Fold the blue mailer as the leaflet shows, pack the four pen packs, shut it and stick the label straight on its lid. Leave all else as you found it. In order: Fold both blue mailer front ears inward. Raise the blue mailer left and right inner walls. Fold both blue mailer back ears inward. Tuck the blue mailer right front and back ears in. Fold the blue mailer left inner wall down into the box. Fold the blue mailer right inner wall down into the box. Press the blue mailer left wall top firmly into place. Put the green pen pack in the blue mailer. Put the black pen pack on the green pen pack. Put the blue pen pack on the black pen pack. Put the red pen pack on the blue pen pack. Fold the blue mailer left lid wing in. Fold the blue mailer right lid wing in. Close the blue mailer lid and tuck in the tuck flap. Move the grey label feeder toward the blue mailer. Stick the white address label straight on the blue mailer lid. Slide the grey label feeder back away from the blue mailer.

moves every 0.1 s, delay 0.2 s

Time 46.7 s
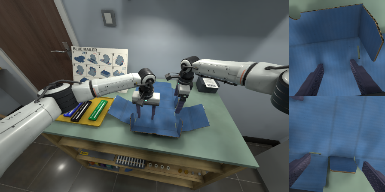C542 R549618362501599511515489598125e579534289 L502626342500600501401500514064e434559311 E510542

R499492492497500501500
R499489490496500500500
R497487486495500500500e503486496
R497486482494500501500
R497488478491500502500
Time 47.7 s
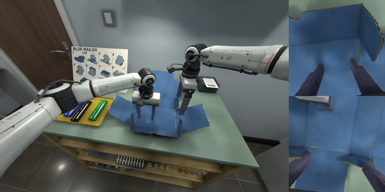C542 R547604344499600495515505599126e586523285 L502626342500600501401500514064e434559311 E510542

R497513478492500501500
R498514483
R500515487
R501516492500500500500
R501516497504500499500
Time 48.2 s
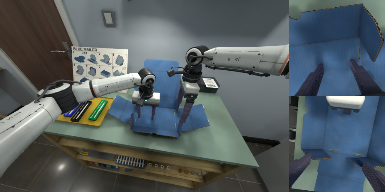C542 R545605333498599489515511598125e591522283 L502626342500600501401500514064e434559311 E510542

R502513506503500499500
R503510514501500500500
R504510518501500500500
R504512517500500500475
R502514510499500500500
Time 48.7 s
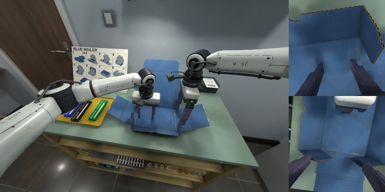C542 R545605336500600500515500599125e593520281 L502626342500600501401500514064e434559311 E510542

R501516503497500500460
R500517499496499500460e495505504
R500519498496499501460
R500519500496500501460
R499519501496500500460
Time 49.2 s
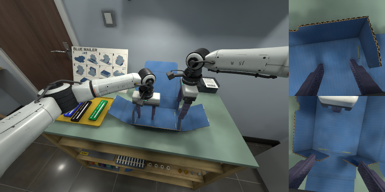C542 R546606339500600503515497599083e592520282 L502626342500600501401500514064e434559311 E510542

R499518501497500500474
R499516502
R500516502
R500517501
hold
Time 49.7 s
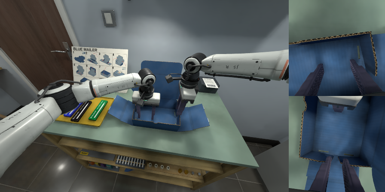C542 R545610339500600501515499599027e591523283 L502626342500600501401500514064e434559311 E510542

hold
R501517501498500500488
R501518501
hold
hold
hold
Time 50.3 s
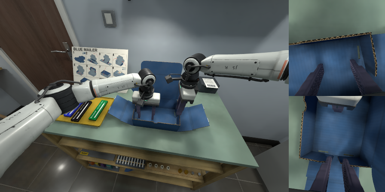C542 R545611339500600501515499599013e590523283 L502626342500600501401500514064e434559311 E510542

hold
hold
L499493499499500489483
L498468499500501478500
L494443503502501472500
L487434505502501472500
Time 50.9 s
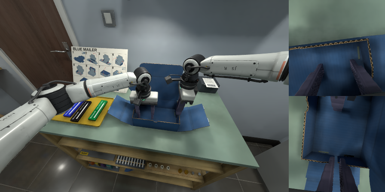C542 R545611338500600500515500599013e590523283 L502620341516599501402516515064e423559309 E510542

R501513502 L469448510501500482500
L453466513500498492500
L447474514500497496500
L446478514500497497500
L444487513500497498500
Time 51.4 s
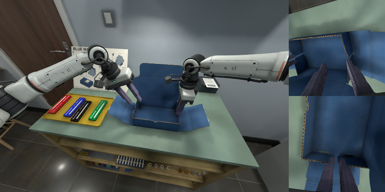C542 R545611339500600500515500599013e590523283 L482594346544590505411543514047e396554298 E510542

L443499513501496498500
L447516511501496497500
L452532509500497497500
L456542508500497498500
L464545506501496498500
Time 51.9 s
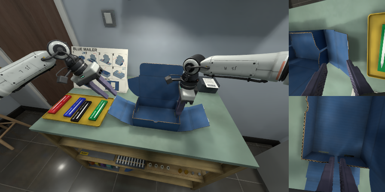C542 R545611339500600500515500599013e590523283 L450599352549586510413549509047e380553284 E510542

L492542502501498496500
L519533500500500495517
L527509499500503498500
L524485500500507502500
L525475500500508503500
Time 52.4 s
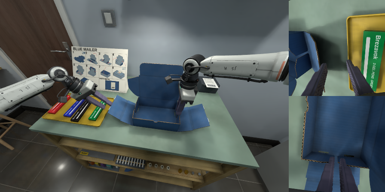C542 R545611339500600500515500599013e590523283 L452612352554583510416553511064e378558279 E510542

L529477500500507502500
L532481499500505502500
L534484498500503502500
L536488496
L537493496500501500500
